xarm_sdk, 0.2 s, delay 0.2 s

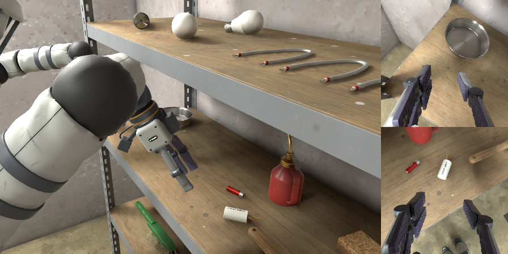R 452 -114 119, 42 -28 -86, -52 -86 3, 62. L 510 378 126, 59 17 -79, 50 -85 20, 44. Camera 149 -626 498, 48 78 -41, 85 -52 0
right.set_servo_cartesian([452.3, -113.8, 119.1, 178.3, -30.4, -30.2])
right.set_gripper_position(439)
left.set_servo_cartesian([509.8, 378.2, 126.4, 165.9, -35.8, 38.8])
left.set_gripper_position(308)

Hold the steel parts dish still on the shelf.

right.set_servo_cartesian([503.2, -144.3, 86.2, 181.7, -38.9, -40.3])
left.set_servo_cartesian([586.1, 413.3, 109.0, 156.5, -43.1, 52.6])
